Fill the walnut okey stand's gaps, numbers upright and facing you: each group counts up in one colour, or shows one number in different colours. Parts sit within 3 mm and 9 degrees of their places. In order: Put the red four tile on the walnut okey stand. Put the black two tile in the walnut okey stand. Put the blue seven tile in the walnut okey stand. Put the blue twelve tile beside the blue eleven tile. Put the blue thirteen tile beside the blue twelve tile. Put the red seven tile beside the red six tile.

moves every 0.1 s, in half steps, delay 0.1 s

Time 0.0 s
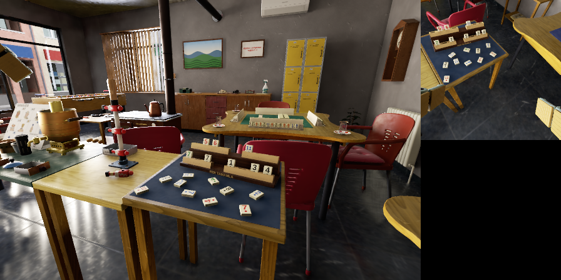C517 R424499323553581523545496411176e318331286

hold
B500496500
B500485500
B500470500
B500457501
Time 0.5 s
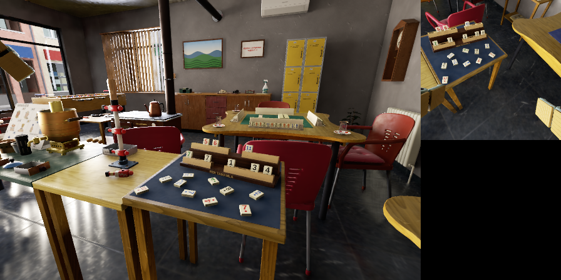C517 R427499322554581523545495411176e320331285

B500448501
B501445501
B501448500
B500457500
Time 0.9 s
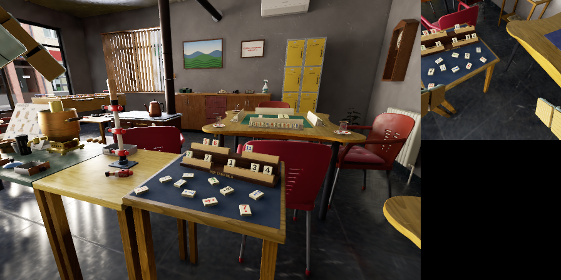C517 R448499315553581523545496411176e339331278

B500468500
B500482501
hold
hold
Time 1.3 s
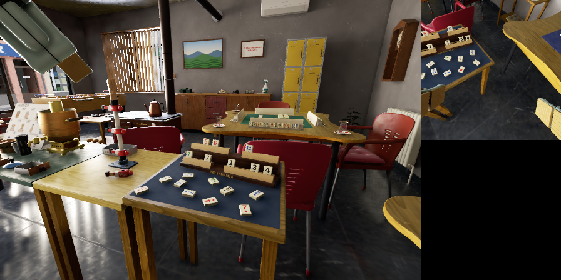C517 R459500311553582523545496411176e354331273

hold
hold
hold
hold
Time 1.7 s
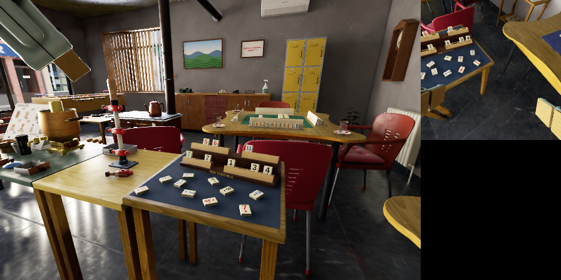C517 R459499311553581523545496411176e353331273

R511506512504498499460
R524512528507496497460
R541522545511494496460
R552526559515492495500
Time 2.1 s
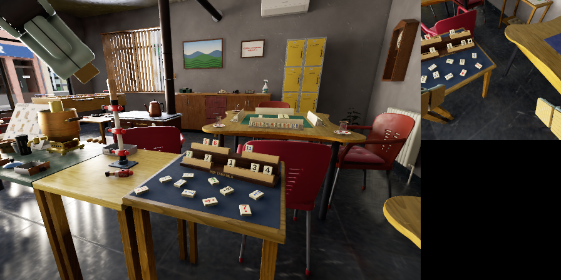C517 R461500314554580526546498411176e356332274

R565532573519488494460
R571538582521486494460
R576538587523486493460
R576538587524486495460
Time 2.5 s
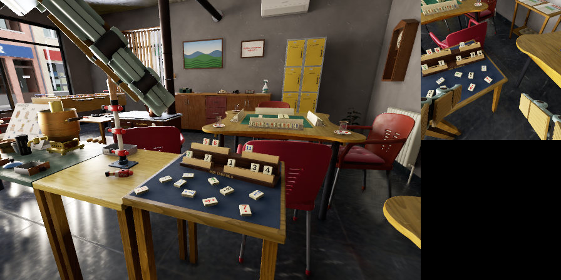C517 R476508331553574540553508416116e376339280

R573538584524486495460
R570536578524486495460
R562530568522488496461
R549524554518492497500
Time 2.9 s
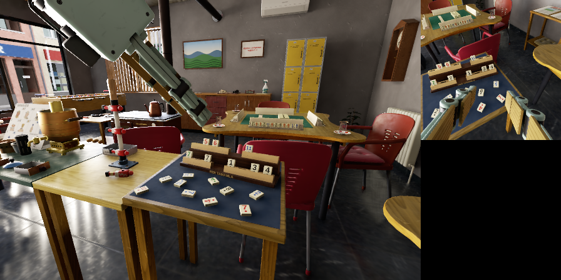C517 R491516349549567556561519423058e398352287

R534516538513494495500
R521510523
R510502508506498497500
hold
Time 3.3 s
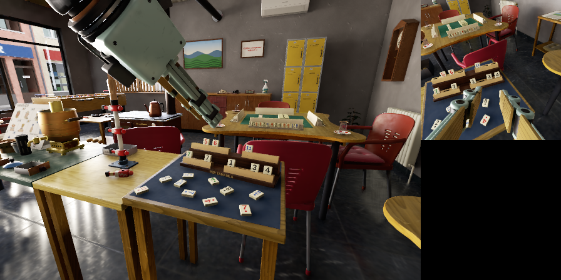C517 R497519356548562562564523427041e409359290

hold
R498500498500500500500
R500500500
hold
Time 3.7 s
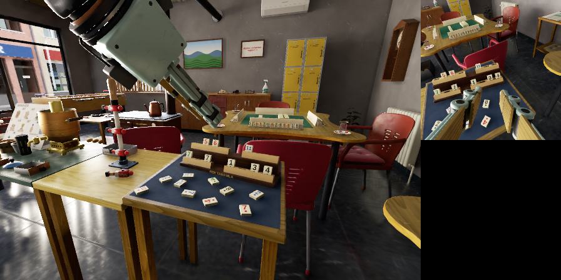C517 R497520356548561563564524427041e410360289

R500500500
R499508504495500507500
R500518510489500514500
R499530518479502520500
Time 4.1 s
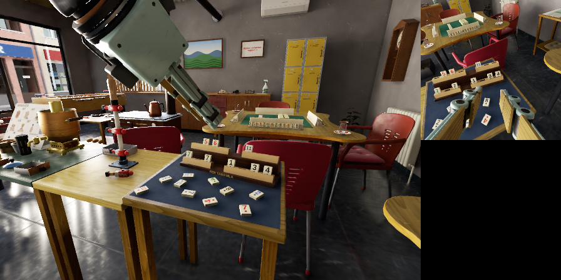C517 R497521357546564561564524427041e410360290

R498538521474504523500
R498540523475506519500
R499538518476508515500
R498538519478508512500
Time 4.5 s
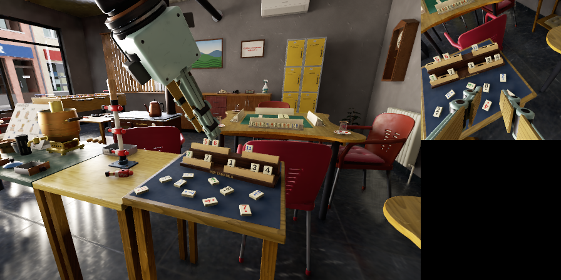C517 R497529361537579548558521421041e408361297

R498534519481508508500
R497534517484508503500
R495532515484508503500
R497532517484508501500
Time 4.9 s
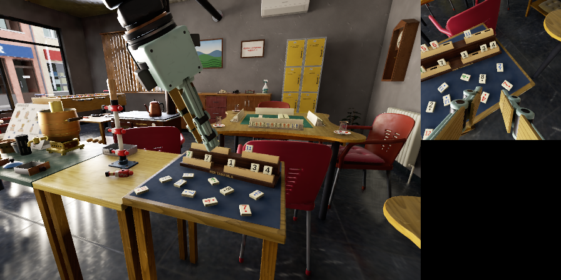C517 R496536365535587536553513416041e409364306

R498544523484516499500
R493558528483524495500
R493560528484522493500
R493556526486518490500
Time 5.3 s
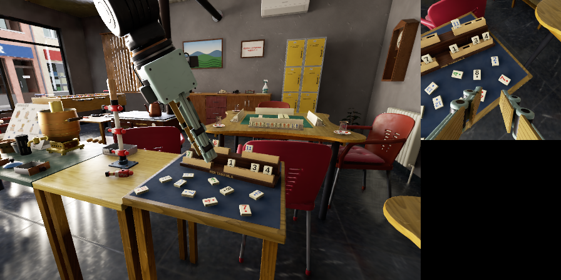C517 R495547370539590521542503409041e409369317

R496550521490514490500
R496544519494510489500
R496540513495506487500
R495542515497504486500
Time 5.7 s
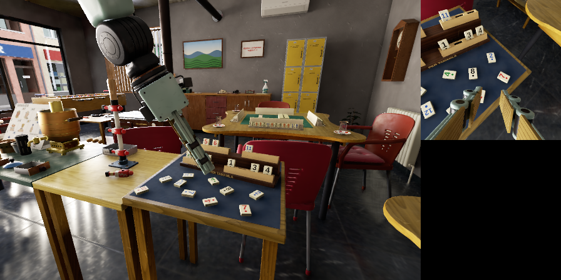C517 R494557374547588511534494406041e410377331

R495544515501506484500
R494548513505506483500
R496554513508502480500
R499558515514500475500
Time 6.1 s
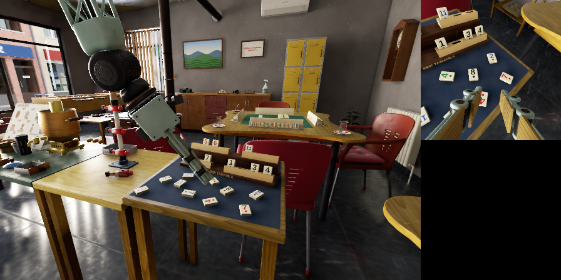C517 R494565376556582510530492405041e412386340

R498560513516500477500
R498554511516500479500
R501540506513498485500
R500528502510498490500
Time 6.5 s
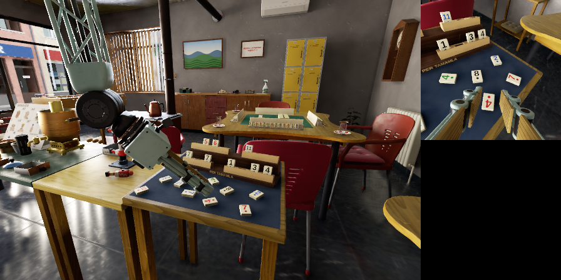C517 R493578380569570519529498404041e419401350

R504514499
R502506500
hold
hold
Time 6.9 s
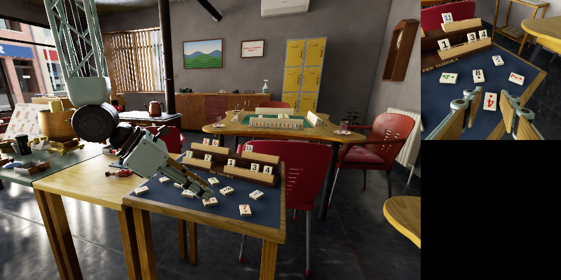C517 R494581380571567522530500404041e422407352

hold
R504512497
R508524498
R510530500
R508526500
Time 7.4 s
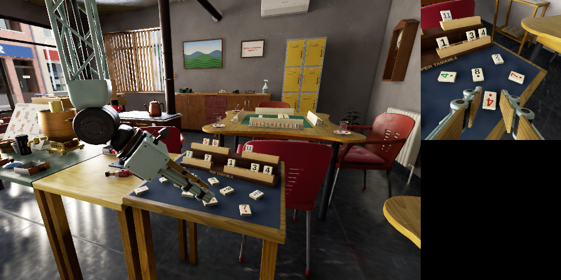C517 R495584380571567522529500404041e423409352

R504518501
R502510502
hold
hold
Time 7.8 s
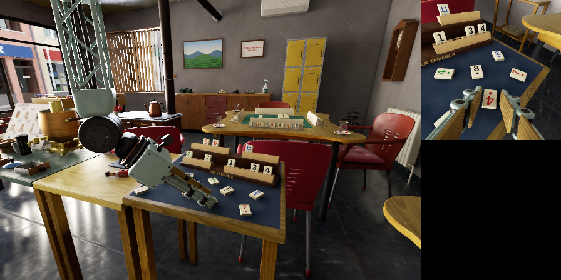C517 R496588380571567522529500404041e425414353

R500500500500500500485
hold
hold
hold
hold
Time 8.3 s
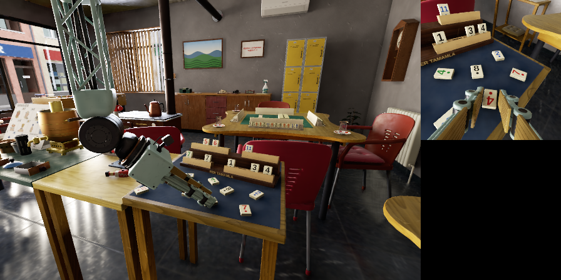C517 R496588380571567522529500404029e425414353

hold
hold
hold
R500486500
R500468500
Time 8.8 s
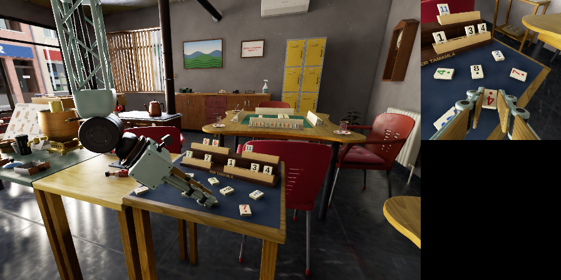C517 R496588380571567522529500404028e425414353

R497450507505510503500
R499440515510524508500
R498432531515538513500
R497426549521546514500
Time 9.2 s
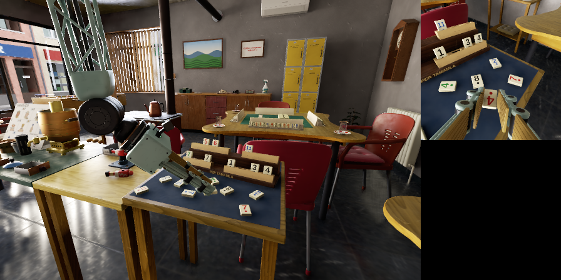C517 R496577382571568518519506402028e420405352

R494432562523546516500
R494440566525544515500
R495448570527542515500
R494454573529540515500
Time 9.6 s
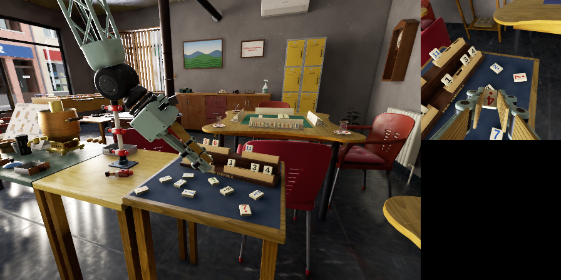C517 R494563395566575508484524404028e407393354

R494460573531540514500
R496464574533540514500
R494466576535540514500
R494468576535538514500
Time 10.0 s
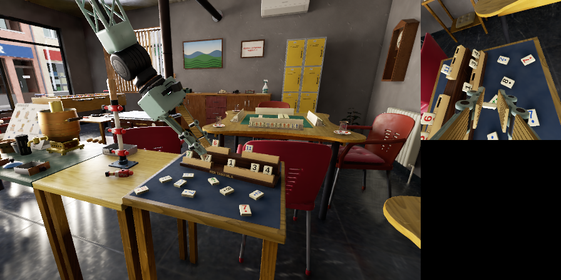C517 R493555411560580505453540422028e400389357

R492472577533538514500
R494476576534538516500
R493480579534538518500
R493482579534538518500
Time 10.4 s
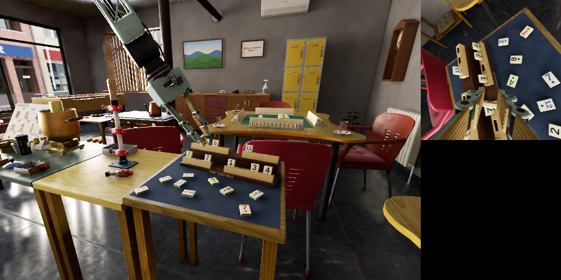C517 R491550425553584508431548447028e397389360

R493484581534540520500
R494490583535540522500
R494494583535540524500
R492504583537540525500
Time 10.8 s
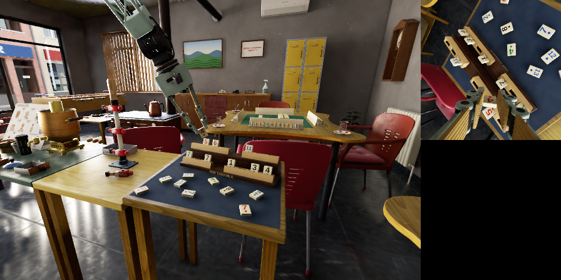C517 R489546443543589513412545482028e397392363

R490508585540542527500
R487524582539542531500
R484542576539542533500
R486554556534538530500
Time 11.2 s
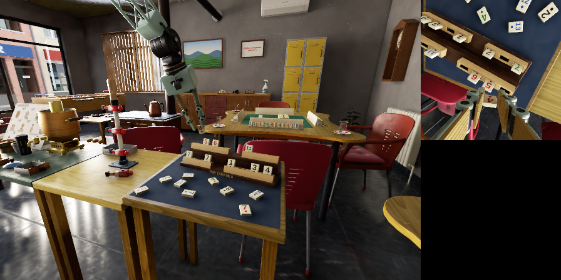C517 R486549463529592525406522526028e400400367

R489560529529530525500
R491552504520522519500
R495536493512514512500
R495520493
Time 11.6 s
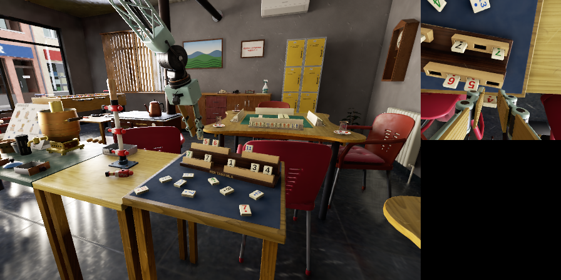C517 R484559469520591536412501547028e406409369

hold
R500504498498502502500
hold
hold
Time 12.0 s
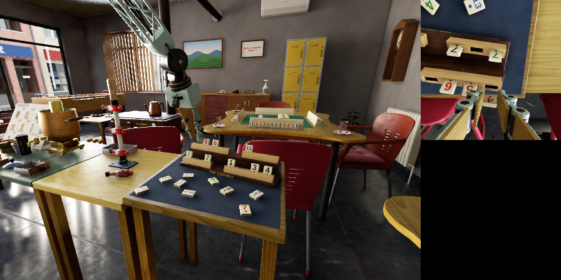C517 R483561469519591536413499549028e407409369

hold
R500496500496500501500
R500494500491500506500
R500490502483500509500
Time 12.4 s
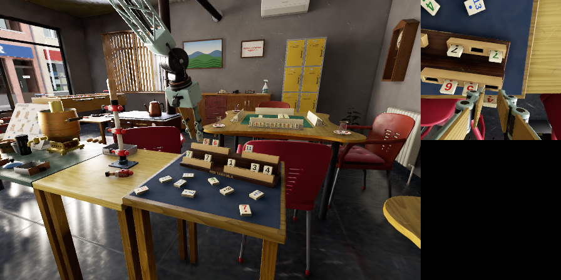C517 R483561469518592534413499549028e407410369

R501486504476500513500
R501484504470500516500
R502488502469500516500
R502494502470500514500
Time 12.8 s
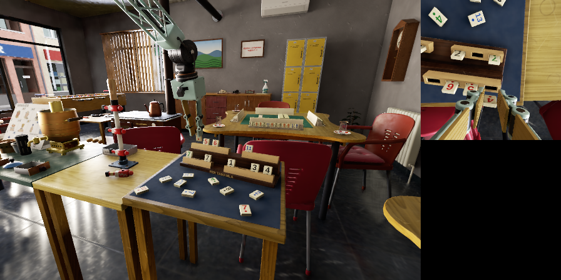C517 R483558469510597520413499549028e408418373

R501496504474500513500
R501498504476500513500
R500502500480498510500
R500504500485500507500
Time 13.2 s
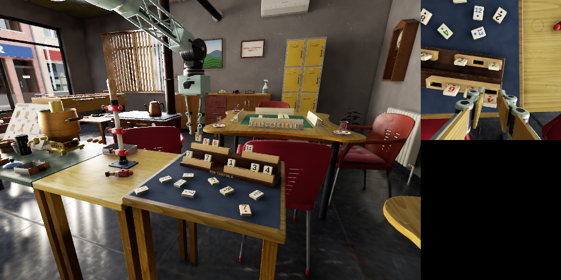C517 R484556469499600498413500549028e412439381

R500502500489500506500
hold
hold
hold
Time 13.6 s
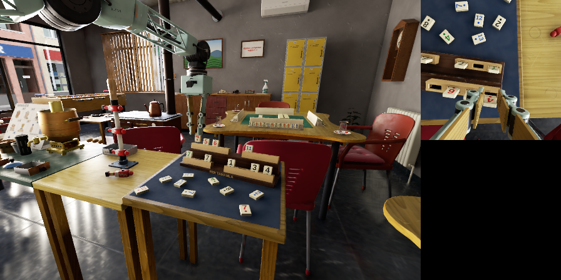C517 R484557469496600492413500549028e414455385

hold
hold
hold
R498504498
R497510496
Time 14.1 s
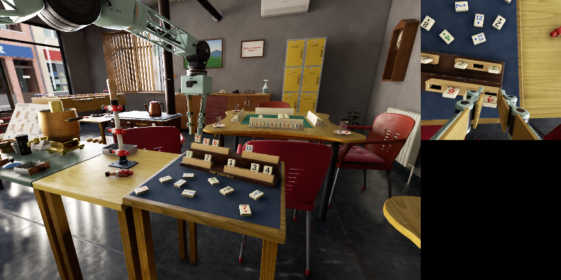C517 R484556469496600492413500549028e414455385

R497512494498500500500
R497514496
R497516496498500500500
R497516496498500500500
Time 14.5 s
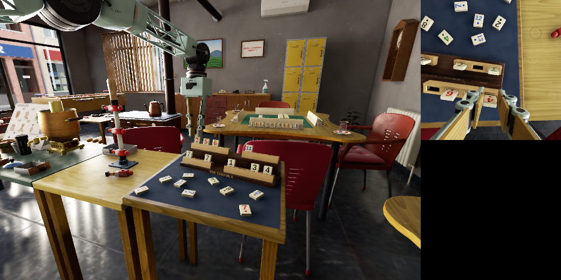C517 R483558468496600491413500549028e414455385

R500512498
R500504500
hold
hold
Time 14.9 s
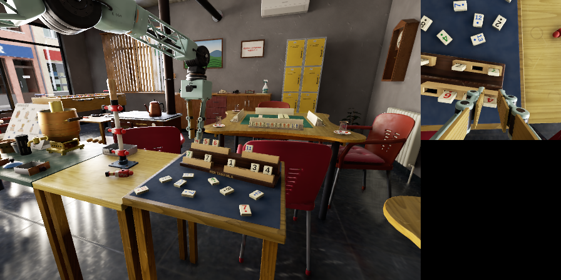C517 R483561468496599490413501549028e414457386

R500502500500500500510
R500500500500500502506
hold
hold
R500496500
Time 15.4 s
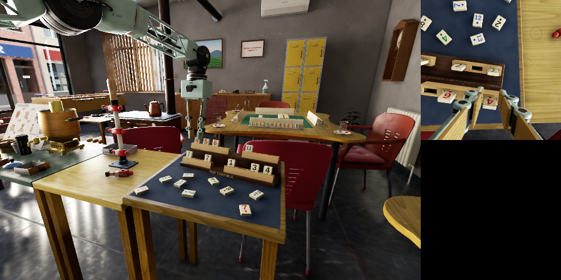C517 R483561468495599491413500549034e414457385

R497478494
R493458487498500500500
R487452474494504503500
R480466459491508508500
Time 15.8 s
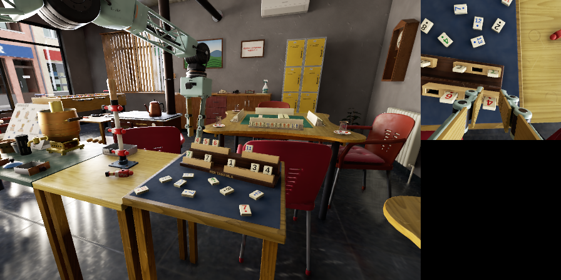C517 R482557467495599490413500549035e414453385

R470492439486514513500
R463510424481518518507
R459534414477520521500
R458544410476522523500
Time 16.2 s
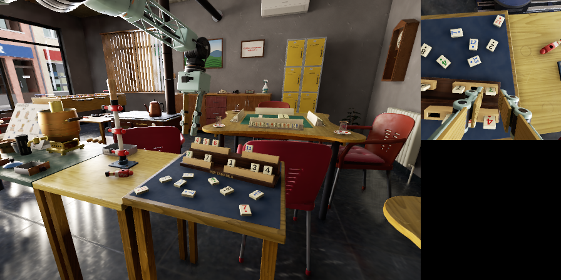C517 R476554455486598483418499557035e414444381

R459550412474524523500
R461560416474524523500
R462564422476522523500
R464564432478520523500
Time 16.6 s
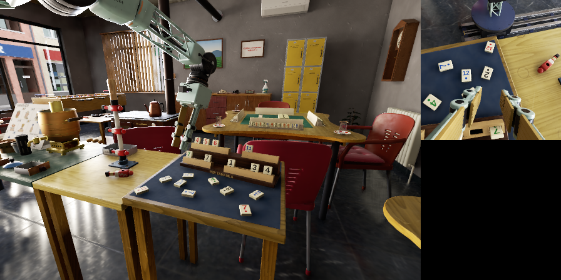C517 R468564436469590471429498570042e420449378

R471562444481516518500
R478558457487514515500
R485542474492508510500
R492528489495504505500
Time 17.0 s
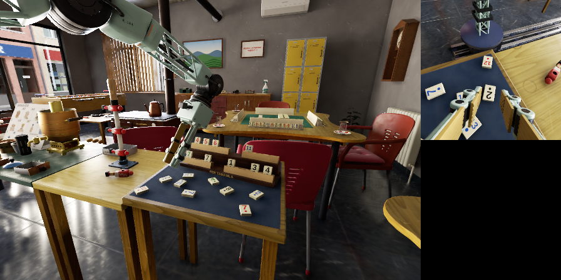C517 R463576425456583465438499578042e425460376

R495514497496502503500
hold
hold
hold
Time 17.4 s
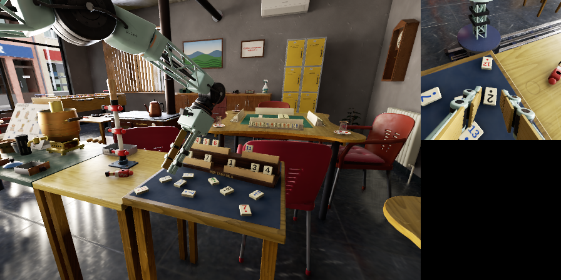C517 R461581423452580464440500580042e427465376

R498514498
R493526497500502500500
R493532495
R495526497
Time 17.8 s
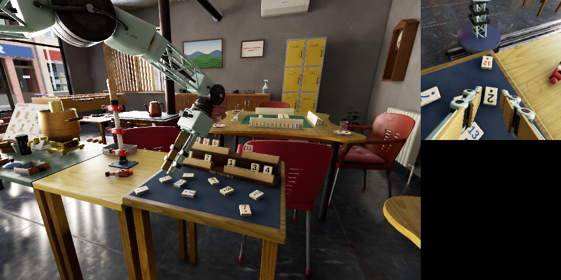C517 R461583422451580464441500581042e427466376

R498518498
R498510498
hold
R500500500
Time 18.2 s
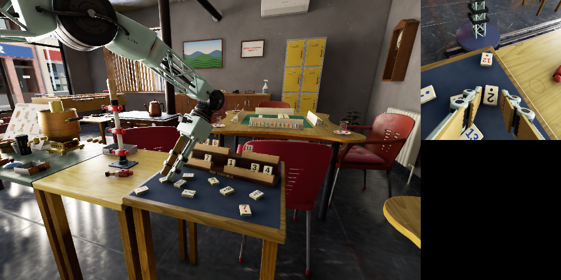C517 R460588422451579464441500581042e427468376

hold
R500500500500500500482
hold
hold
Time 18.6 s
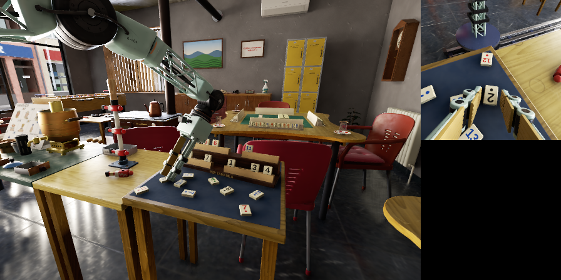C517 R460588422451580464441500581038e427468376

hold
hold
hold
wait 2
R500486500
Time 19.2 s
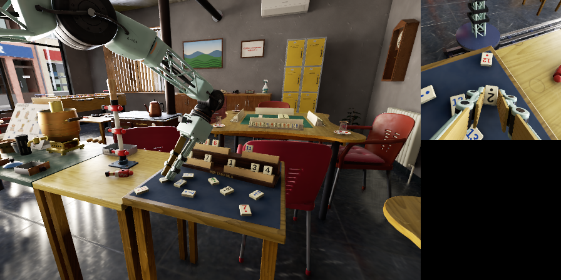C517 R460588422451580464441500581028e427468376

R500468500502498498500
R506444501509496494500
R515428501517494491500
R533420500526492485500
